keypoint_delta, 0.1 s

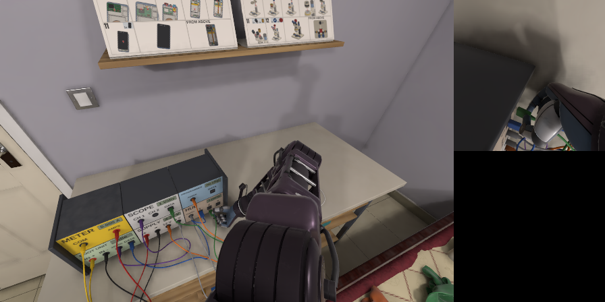R -63 665 409, -100 6 1, 6 100 -3, 1, tips 15 28 91, 16 45 92, 6 38 53, -8 35 47, -18 34 43. Base. Head -66 39. Camera 1503, 0 63 78, 100 0 0

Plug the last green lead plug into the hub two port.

R500501500501503500500494500t504518489i504483487m500500500r500499500l500500500 B500500500
